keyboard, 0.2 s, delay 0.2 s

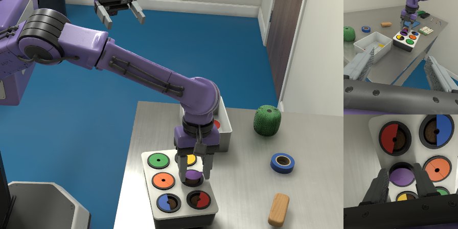R 94 779 793, 2 99 -10, -98 0 -19, 47. L -100 612 1232, 47 26 -84, -86 -5 -50, 94. Camera 869, 3 61 79, 100 -5 0

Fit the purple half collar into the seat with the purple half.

R> f1 x1
